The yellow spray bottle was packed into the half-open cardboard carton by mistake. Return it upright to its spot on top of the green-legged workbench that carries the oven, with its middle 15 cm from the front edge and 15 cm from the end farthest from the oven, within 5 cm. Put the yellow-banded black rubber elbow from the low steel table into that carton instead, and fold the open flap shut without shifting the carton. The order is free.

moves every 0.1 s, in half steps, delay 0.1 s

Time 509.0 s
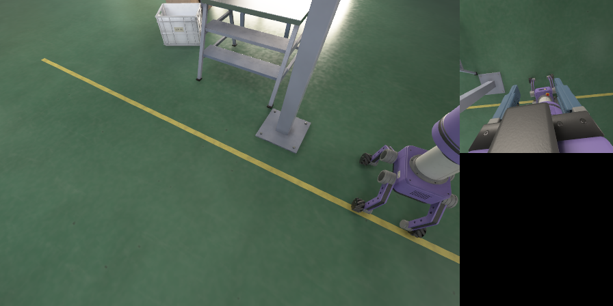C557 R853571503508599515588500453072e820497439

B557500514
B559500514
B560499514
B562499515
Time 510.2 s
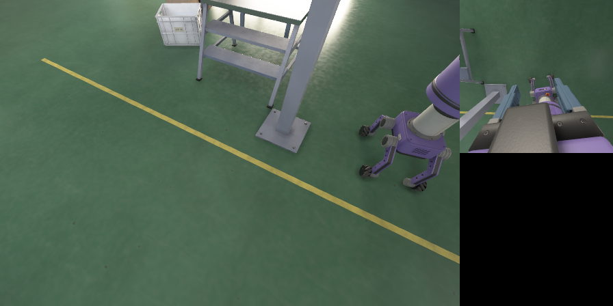C557 R871571588506599516594500466072e847497519

B573500517
B575500518
B575500518
B575499518
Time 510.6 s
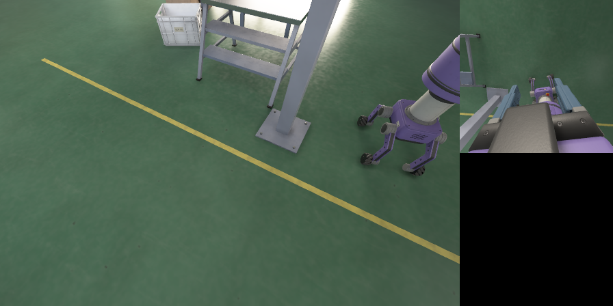C557 R875571622505599516596500471072e855497551

B575499518
B576500518
B575500518
B575500518
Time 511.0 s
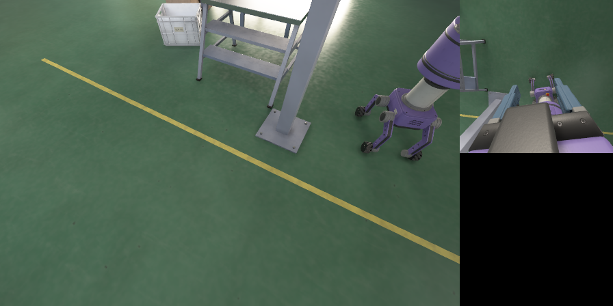C557 R877571656504599517597500476072e861497584

B574500518
B574500518
B573500517
B573500517
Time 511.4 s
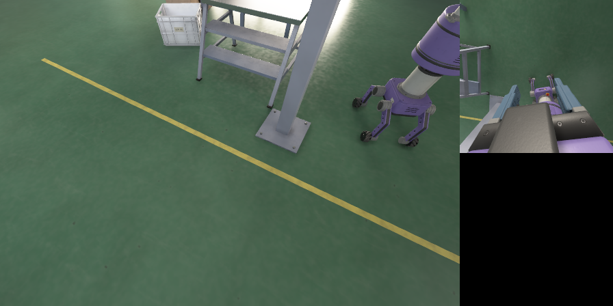C557 R877571694503599517598500482072e866497625

B571500517
B570500517
B569500517
B568500516
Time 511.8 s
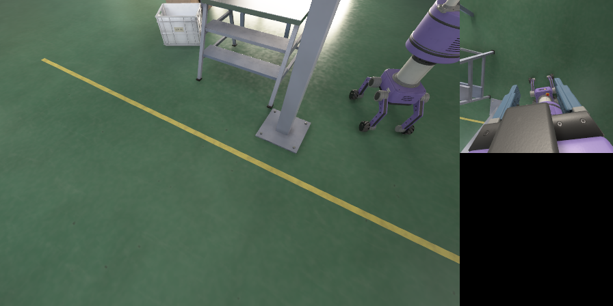C557 R875571726502599517599500488072e867497656

B567500516
B565500515
B562500515
B561499515
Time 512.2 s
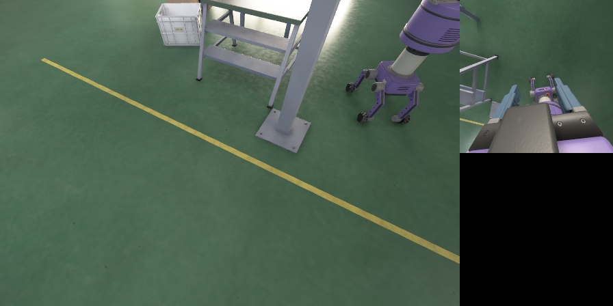C557 R872571755501599517600500492072e868497685

B559499514
B557500513
B555500513
B552500513
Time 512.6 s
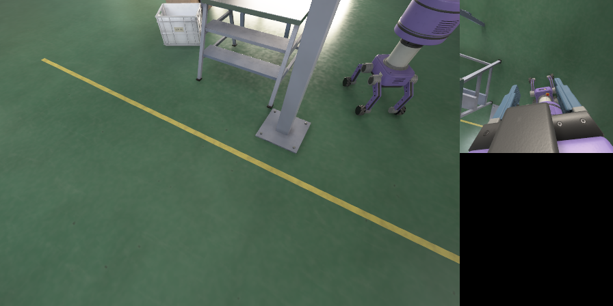C557 R868571781501599517600500497072e867497711

B550500512
B546499511
B544499511
B542500510
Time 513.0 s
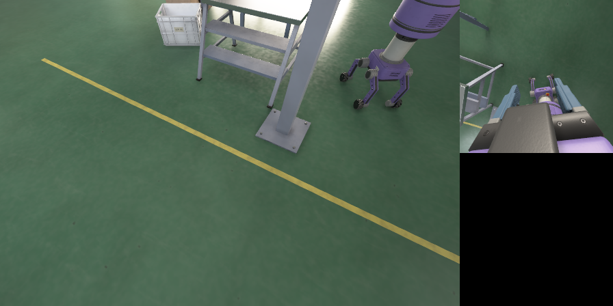C557 R864571799500599517600500500072e865497727

B539500509
B536500508
B533500508
B530500507
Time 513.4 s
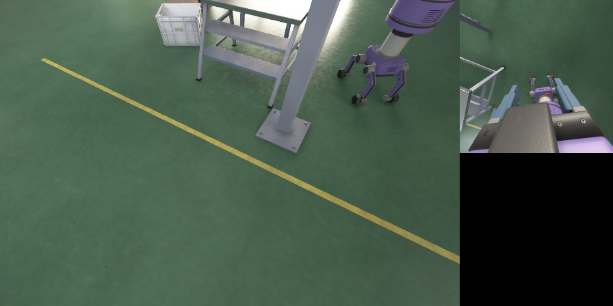C557 R860571816500599517600500503072e864497745

B528499507
B524499506
B521500505
B517500504
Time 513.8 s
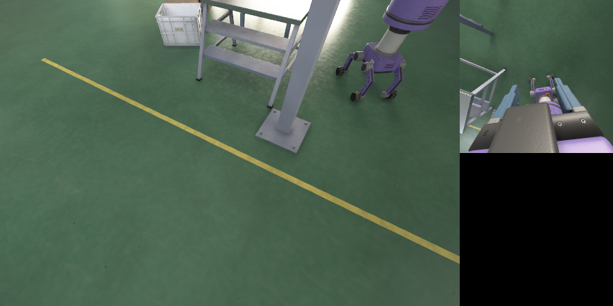C557 R857571828499599517600500505072e862497757

B514500503
B511500503
B508500502
B505500501
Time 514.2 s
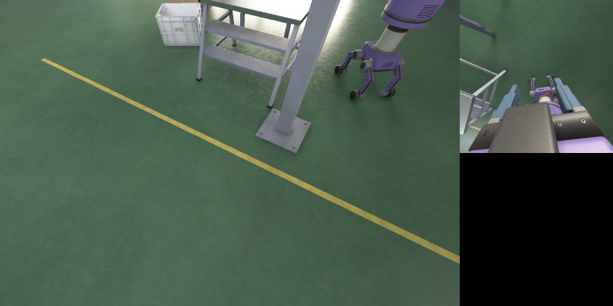C557 R856571834499599517600500506072e861497764

hold
hold
hold
B501500500
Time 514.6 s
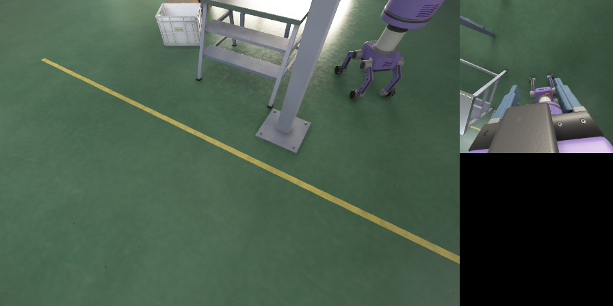C557 R855571834499599517600500506072e861497765

B504499502
B508498504
B514497507
B520495510
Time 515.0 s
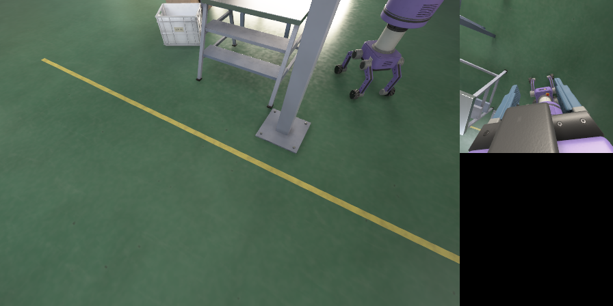C557 R855571837499599517600500506072e861497767

B525494512
B530493515
B535492518
B539491520
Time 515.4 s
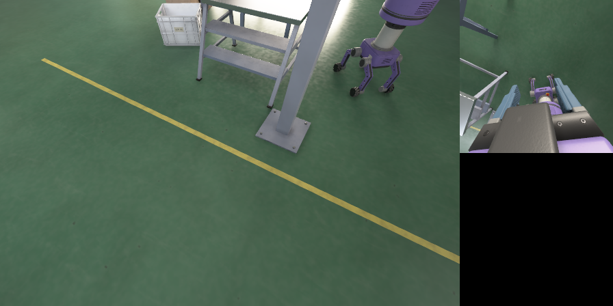C557 R851571848498599517599500511072e860497778

B544490522
B549489524
B552488525
B555488527
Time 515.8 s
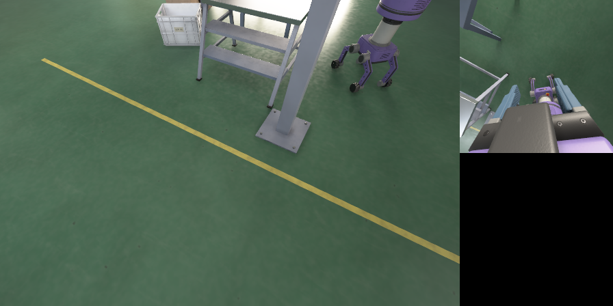C557 R844571868497599517598500518072e858497797

B559487529
B562487531
B564486532
B567485533
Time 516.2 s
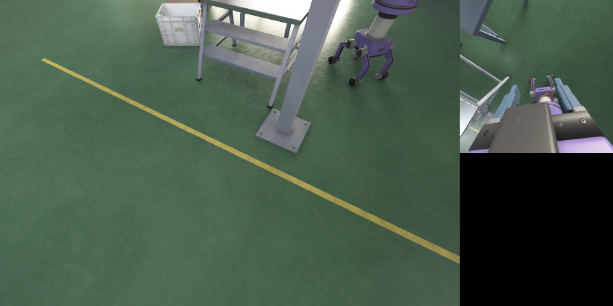C557 R830571895495599517596500528072e851497829

B568485534
B570485535
B571485535
B572485535
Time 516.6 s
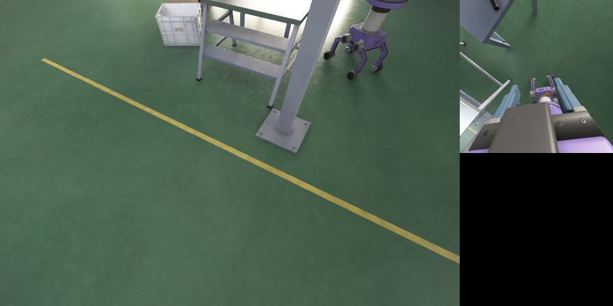C557 R816571919494599516593500537072e844497851

B572485535
B571485535
B570485535
B568485534
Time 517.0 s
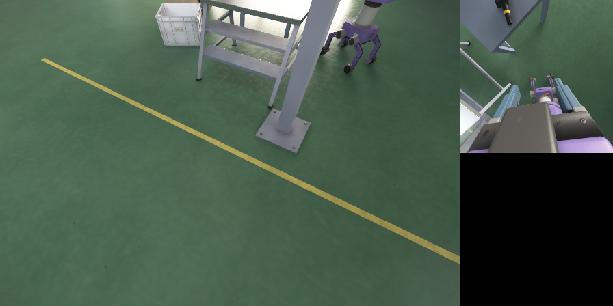C557 R797571944492599515589500546072e832497880

B567486533
B565486532
B563486531
B560487530
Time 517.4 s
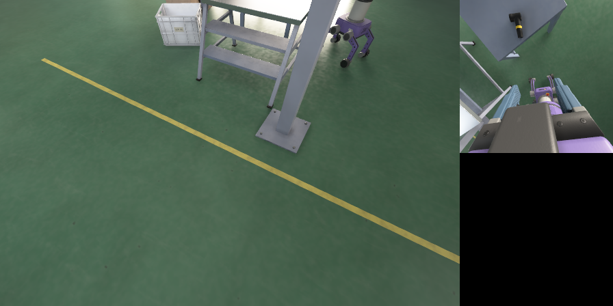C557 R776571966491599514583500555072e817497906

B556488528
B552488526
B550489524
B546490522
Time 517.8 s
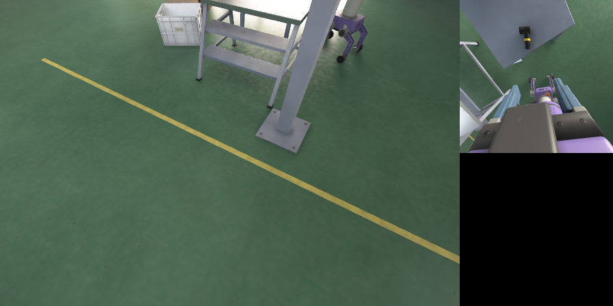C557 R757571982489599513578500562072e803497926

B540491520
B535492518
B531493516
B527494513
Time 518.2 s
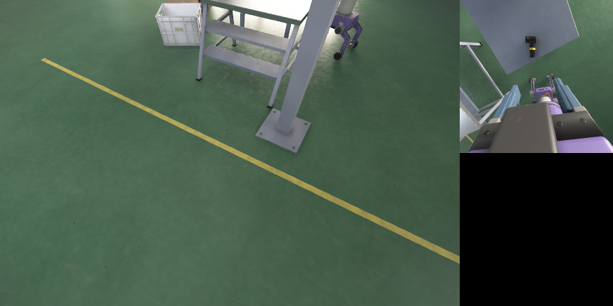C557 R742571994489599513574500567072e789497943

B522495510
B515496508
B510497505
B505499502
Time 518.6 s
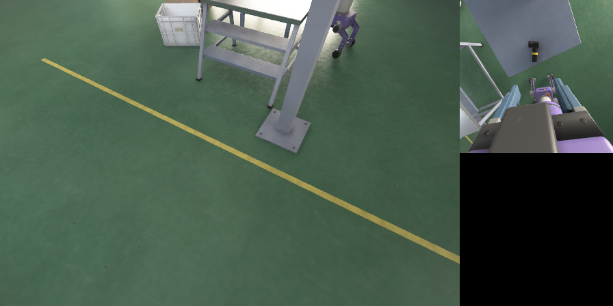C557 R736571998488599512573500569072e785497948

hold
hold
hold
hold
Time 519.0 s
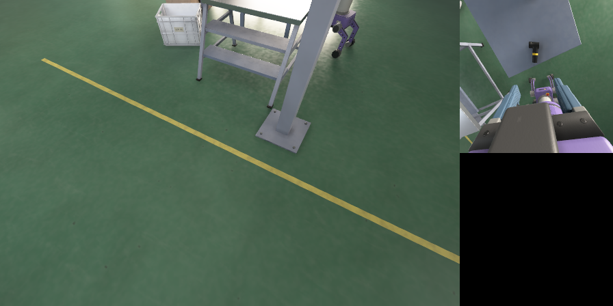C557 R735571999488599512572500569072e784497949

hold
R496526505498502499500
R489556511497504498500
R484578518497506498500
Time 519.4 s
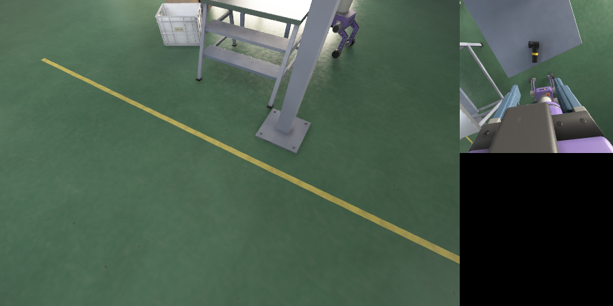C557 R734575999489599512573500568072e783498950

R483592519497508498500
R481598518495508496500
R481598518495508496500
R483600519495508496500
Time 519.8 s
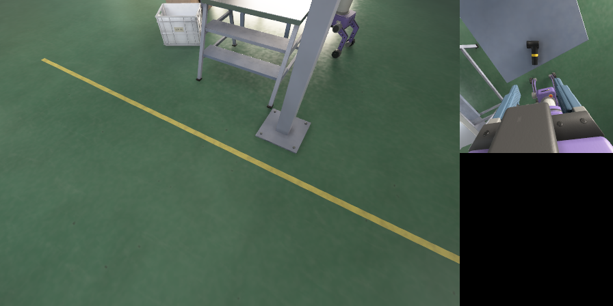C557 R730596999493599508577500564072e774508958

R480598520496508499500
R480598520496508499500
R481596521497508498500
R480598520497508498500
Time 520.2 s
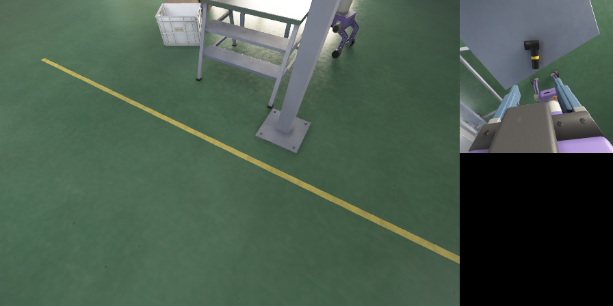C557 R724622999497600504581500558072e762525970

R480600520497508498500
R483600519497508498500
R483600519497508498500
R485598516497506500500
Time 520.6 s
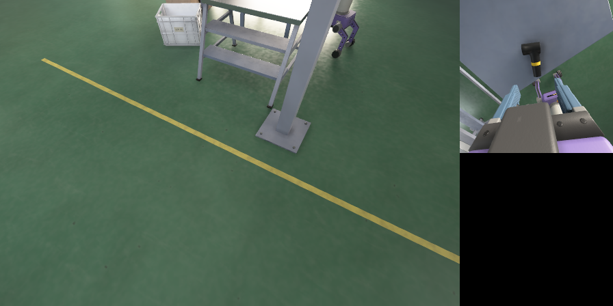C557 R720645999500600501585499553072e752543980

R489596511499506502500
R496594505
R500590503
R503576500
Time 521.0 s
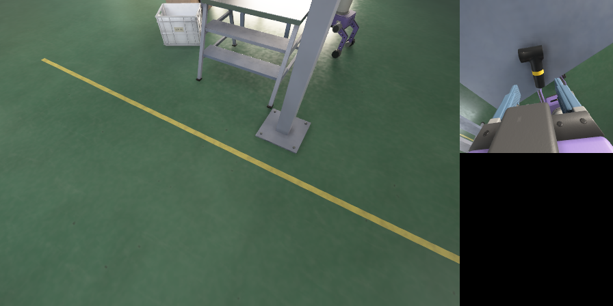C557 R718664999500600500586500551072e748555984

R504556498
R502528497
hold
R502496501
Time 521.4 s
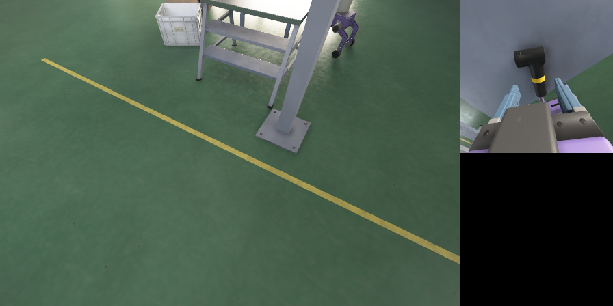C557 R718674999500600500586500551072e746565986

R502498501500500500500
R503502500
R503524500
R504550501500502500500
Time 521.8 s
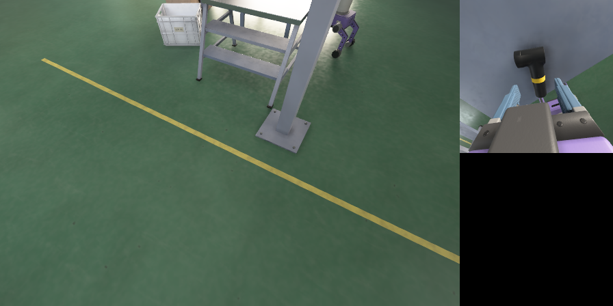C557 R718675999500600500586500551072e746565987

R504566501
R506568499500502500500
R504564498
R503558500
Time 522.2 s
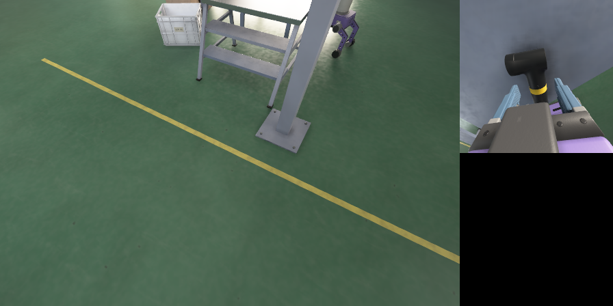C557 R719692999501600499587500550072e744580990

R500548500
R500538500
R500518500
hold
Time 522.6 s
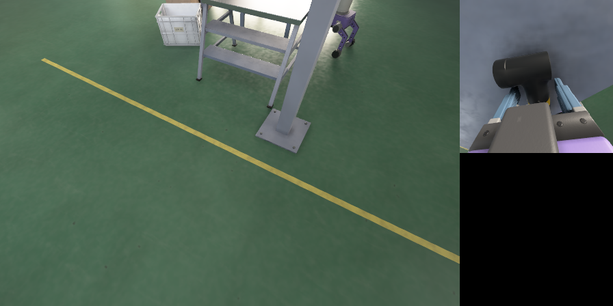C557 R719701999501600499587500550072e743587991

hold
R503496500502500501460
R503498500500500500460
R500496500500500500460
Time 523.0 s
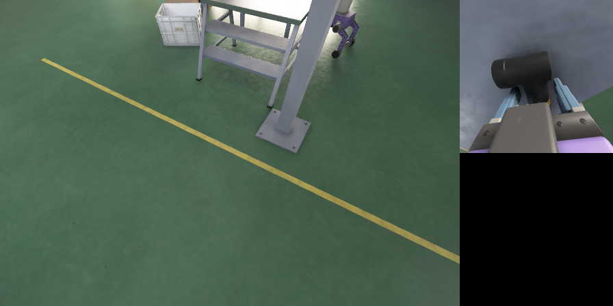C557 R719701999500600500587500550061e743587991

R500496500500500500460
R501496498500500500460
R502498501500500500460
R502494501500500500490
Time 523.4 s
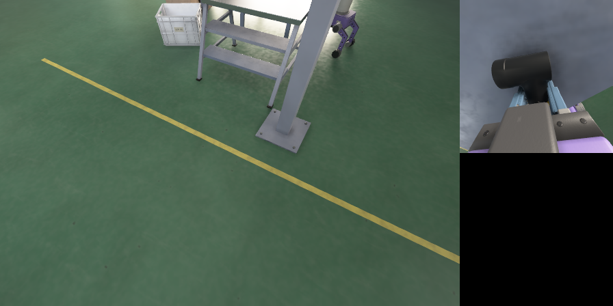C557 R719701999500600500587500550041e742587991

R503472500500500500490
R501446498502498501490
R501430498502488501500
R504426498498476499500
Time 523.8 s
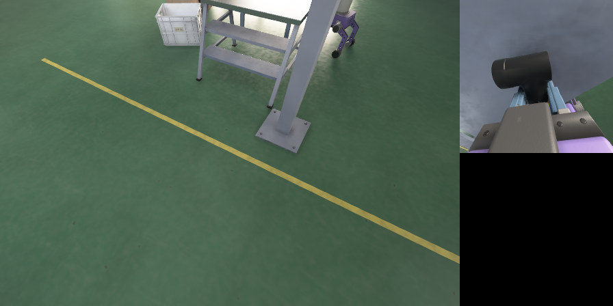C557 R718691999499600501585500553041e744578989

R504424498498470499500
R501424498498466499500
R501428498498466499500
R503428500500466500500
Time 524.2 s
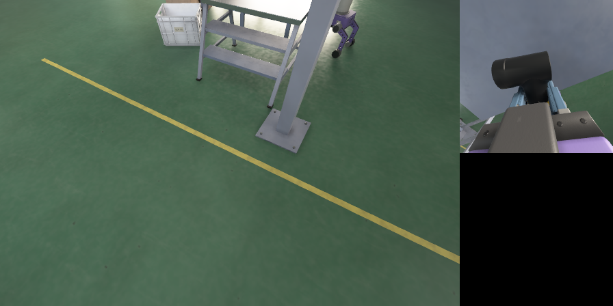C557 R719675999500600500569500572041e746565987

R508432493500466500500
R511442489498466499500
R517448485498466499500
R523456480500466500500
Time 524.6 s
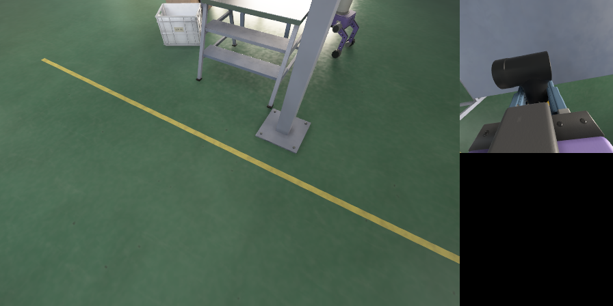C557 R720664999500600500551500586041e749557984

R529464472500466500500
R529466469498466499500
R530468468498466499500
R533470467498466499500
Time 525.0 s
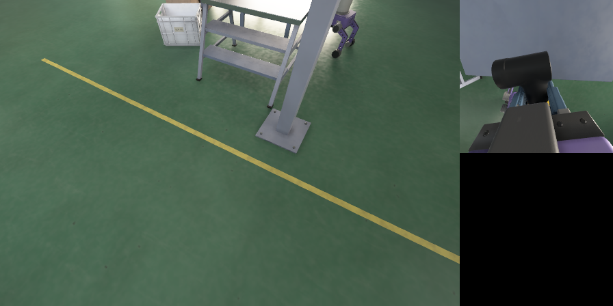C557 R726656999500600500528500596041e754547980

R532468469498466499500
R532470469498466499500
R530472470498468499500
R528470474500470500500
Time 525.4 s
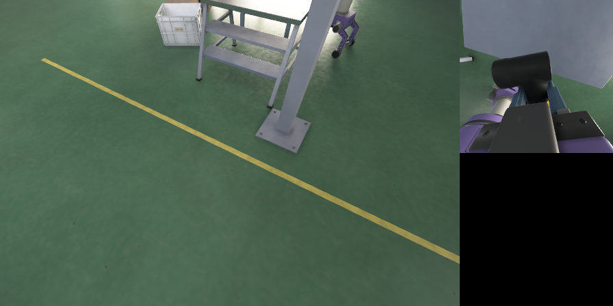C557 R732650999500600500503500600041e760540976

R523478477500474500500
R519482482498480499500
R509488492
R504494498500498500500
